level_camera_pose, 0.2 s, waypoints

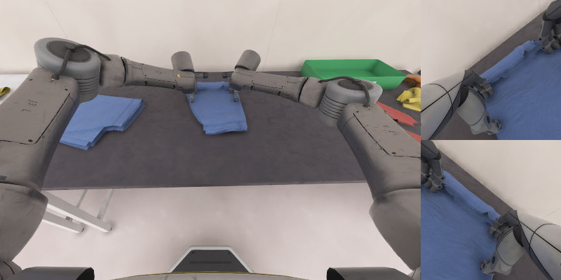R 119 463 718, 0 100 1, -6 -1 100, 59, tips 12 12 134, 25 88 135, 7 86 135, -11 84 131. L -89 463 711, 1 100 1, 2 1 -100, 58, tips 12 -13 134, 25 -87 135, 7 -87 135, -11 -84 131. Base. Head 0 49. Camera 482, 0 75 66, 100 0 0
R530616429500600501494499600059t500500500i500500500m500500500r500500500 L478616428501600501502501400058t500500500i500500500m500500500r500500500 B500500500 E500500

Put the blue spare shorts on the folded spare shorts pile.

R530617429500600500494500600041t501506500i500495500m500495500r500495500 L478617428501600500502500400039t501496500i500504500m500505500r500505500
